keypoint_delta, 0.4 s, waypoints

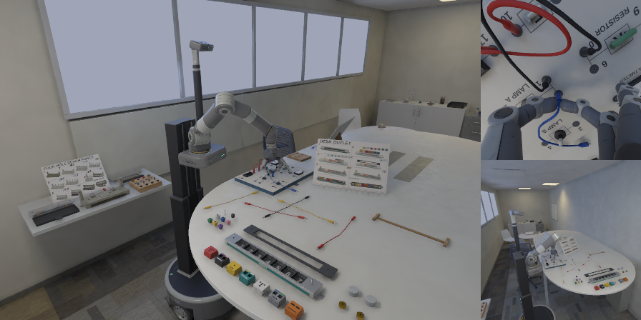R 199 740 1752, 9 100 1, 99 -9 10, 3, tips 0 -17 159, 30 106 171, 0 9 158, -30 103 173. Base. Camera 798, -1 35 94, 100 2 0

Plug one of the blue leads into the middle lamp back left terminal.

R501514500504499501495500500t500511494i500493504m500486493r500494502 B500500500
